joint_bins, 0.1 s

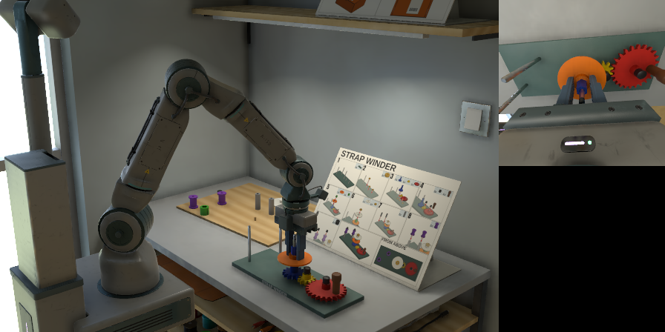R joints 44 20 16 119 -8 42 -24, 426 -212 85, 0 0 -100, 3 -100 0, 27. Torso joints 486. Base. Camera -578 -1307 793, 59 75 -30, 79 -62 -1

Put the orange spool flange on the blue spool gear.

128 128 128 128 128 128 128 86 128 128 128 128
